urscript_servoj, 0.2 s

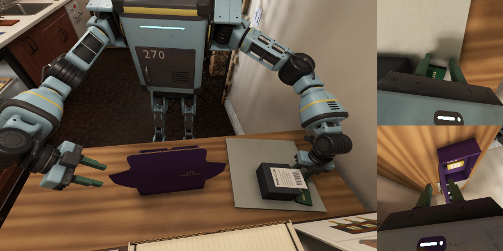R joints 85 12 -48 34 90 -93 -83, 616 -115 1028, -13 63 -76, -98 -18 2, 41. L joints 71 63 -78 54 88 -70 -20, 452 611 845, -1 0 -100, 17 98 0, 46. Torso joints 504. Base. Camera 819 153 1495, -67 -4 -74, -8 100 2
servoj([1.4801, 0.2065, -0.8409, 0.5937, 1.5647, -1.6309, -1.4448]) # right
rq_move(161) # right
servoj([1.2314, 1.0910, -1.3604, 0.9433, 1.5311, -1.2234, -0.3405]) # left
rq_move(149) # left
set_torso([0.504])
set_base([0.000, 0.000, 0.0000])

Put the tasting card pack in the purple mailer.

servoj([1.4776, 0.2093, -0.8406, 0.6032, 1.5649, -1.6306, -1.4394]) # right
servoj([1.1912, 1.1482, -1.3359, 1.0298, 1.5550, -1.1381, -0.3236]) # left
rq_move(98) # left
